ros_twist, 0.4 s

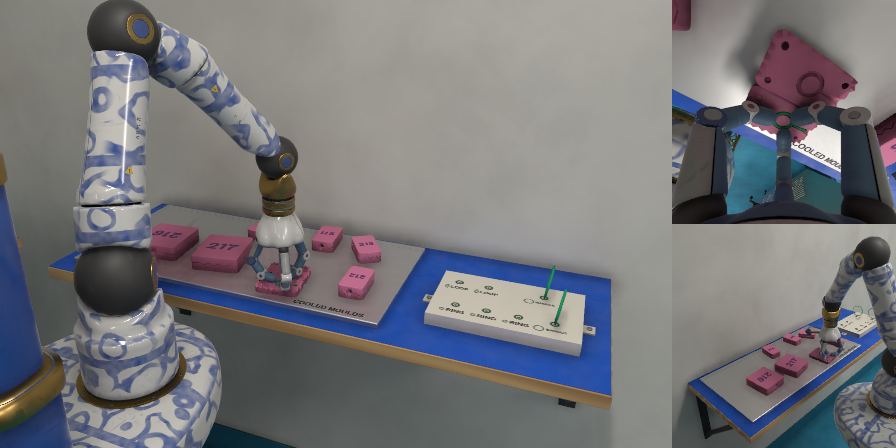R 384 -88 12, -1 0 -100, 12 -99 0, 19, tips 0 -18 132, 15 8 132, -15 9 132. Base. Camera -530 -577 584, 85 35 -40, 38 -92 0

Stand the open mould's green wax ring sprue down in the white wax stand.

twist: {linear: {x: 0.000, y: 0.000, z: 0.011}, angular: {x: 0.00, y: 0.00, z: 0.00}}
gripper: {position: 0.004}
thumb: {thumb_x: 0.000, thumb_y: 0.000, thumb_z: 0.000}
index: {index_x: 0.000, index_y: 0.000, index_z: 0.000}
middle: {middle_x: 0.000, middle_y: 0.000, middle_z: 0.000}
cmd_vel: {linear: {x: 0.000, y: 0.000}, angular: {z: 0.000}}
